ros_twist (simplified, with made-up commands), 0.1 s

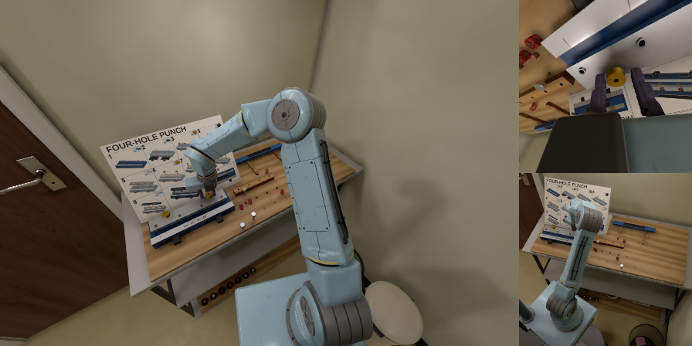R 493 256 87, -1 1 -100, -8 100 1, 33. Head -12 45. Camera 20 168 641, 69 -14 -71, -20 -98 0

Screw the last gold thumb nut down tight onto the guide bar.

twist: {linear: {x: 0.000, y: 0.000, z: 0.000}, angular: {x: 0.00, y: 0.00, z: 0.00}}
gripper: {position: 0.000}
head: {pan: 0.00, tilt: 0.00}
